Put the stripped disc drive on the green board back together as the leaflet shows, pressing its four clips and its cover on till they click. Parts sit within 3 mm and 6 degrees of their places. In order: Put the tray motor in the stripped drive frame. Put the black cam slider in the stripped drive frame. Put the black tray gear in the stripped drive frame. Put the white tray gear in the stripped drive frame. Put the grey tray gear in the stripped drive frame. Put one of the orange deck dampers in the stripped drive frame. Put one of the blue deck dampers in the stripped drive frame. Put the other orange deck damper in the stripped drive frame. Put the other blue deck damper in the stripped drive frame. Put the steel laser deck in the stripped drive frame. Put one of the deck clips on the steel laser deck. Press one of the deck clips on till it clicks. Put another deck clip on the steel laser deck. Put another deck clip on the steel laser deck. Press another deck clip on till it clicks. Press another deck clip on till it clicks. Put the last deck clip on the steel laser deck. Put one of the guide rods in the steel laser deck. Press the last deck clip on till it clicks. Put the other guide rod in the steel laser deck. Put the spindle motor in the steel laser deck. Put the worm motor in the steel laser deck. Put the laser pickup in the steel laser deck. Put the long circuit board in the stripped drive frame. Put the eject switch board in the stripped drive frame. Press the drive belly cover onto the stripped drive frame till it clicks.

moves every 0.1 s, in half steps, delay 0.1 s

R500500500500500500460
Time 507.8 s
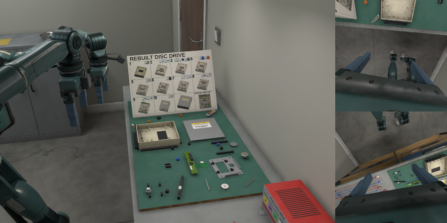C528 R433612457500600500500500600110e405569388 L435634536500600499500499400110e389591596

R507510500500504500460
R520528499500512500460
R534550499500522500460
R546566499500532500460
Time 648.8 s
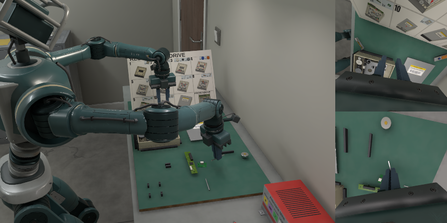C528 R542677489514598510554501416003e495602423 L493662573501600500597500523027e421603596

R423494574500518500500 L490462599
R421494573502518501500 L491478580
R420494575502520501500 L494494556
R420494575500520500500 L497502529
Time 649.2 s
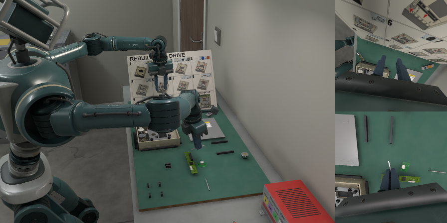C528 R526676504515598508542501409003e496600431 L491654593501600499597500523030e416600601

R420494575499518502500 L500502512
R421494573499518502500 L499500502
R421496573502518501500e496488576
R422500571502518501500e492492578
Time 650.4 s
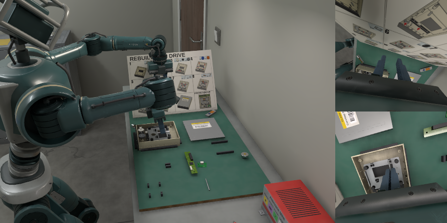C528 R492677535516599503515501401003e494599463 L491654597500600500597500523030e415601601

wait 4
R498504499498500506500
R494510498497500512500
R497516498
R498516499498500503500
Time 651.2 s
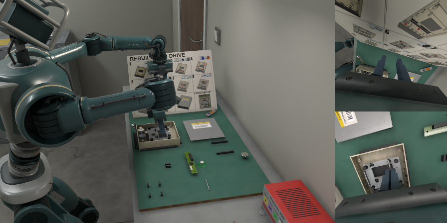C528 R491678535512599502515500401003e494601463 L491654597500600500597500523030e415601601

R500512500499500502500
R501506503
R503504502
R504502501501500498500
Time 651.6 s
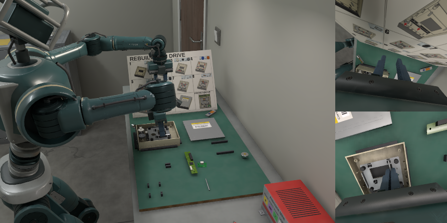C528 R491680535510600501515500401003e494602463 L491654597500600500597500523030e415601601

R504502498502500494500
R503500499502500489500
R500502500501500491500
R499502502500500493500
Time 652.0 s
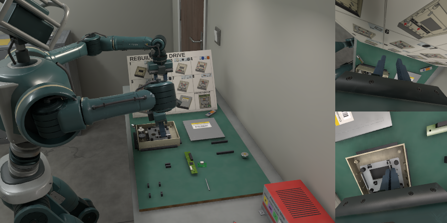C528 R492681535514599502515500401003e494602463 L491654597500600500597500523030e415601601

R499504502501500496500
hold
hold
hold
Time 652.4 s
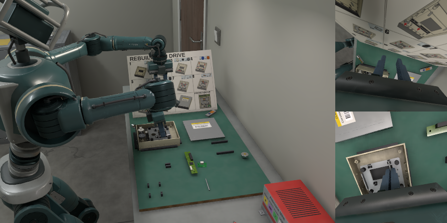C528 R492681535517598503515500401003e494602464 L491654597500600500597500523030e415601601

R500502500500500500510
R500502500500500500506
hold
hold
hold
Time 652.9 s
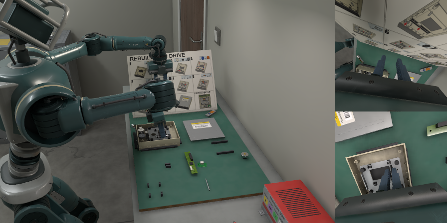C528 R492682535517598503515500401007e494602464 L491654597500600500597500523030e415601601

hold
R500478500
R502456497500498500500
R509452482500486500500
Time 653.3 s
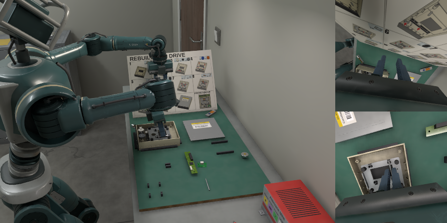C528 R492679535517598503515500401007e494601464 L491654597500600500597500523030e415601601

R519464464499474502507
R528478449499466504500
R533488443498464506500
R534498436497464505500
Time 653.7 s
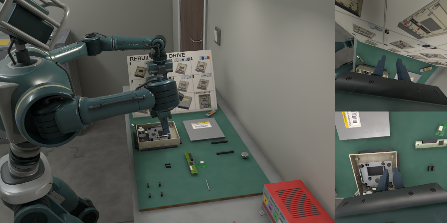C528 R496672527515599506534500406014e496597454 L491654597500600500597500523030e415601601

R535502435498462503500
R535504435498462503500
R535502435498462503500e497498436
R534504436496462502500
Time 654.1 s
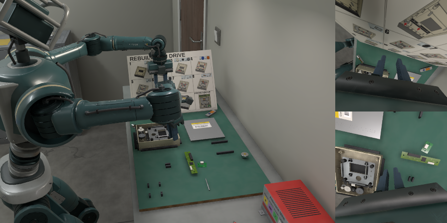C528 R504672513510599508558501418014e497598439 L491654597500600500597500523030e415601601

R534502436496462502500
R535504435495464504500
R535502435495464504500
R535502435496462502500
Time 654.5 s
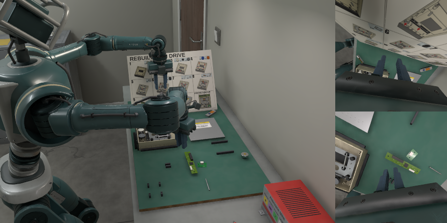C528 R511673500506600507577500437014e495598426 L491654597500600500597500523030e415600601

R535502435496462502500
R535504435496462502500
R534504436496462502500
R534504436496462502500
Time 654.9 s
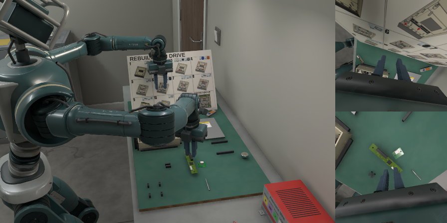C528 R518673487503600506592500460014e492600416 L491654597500600500597500523030e415600601

R536504438494462501500
R536506438496462499500e487498472
R533512438496462499500
R529524445496464499500
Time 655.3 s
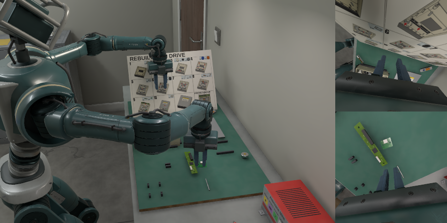C528 R526675473501600504599500486014e490600409 L491655597500600500597500523030e415600601

R524536456496466499500
R516536472497472501500
R507530486497480501500
R503518495498488499500
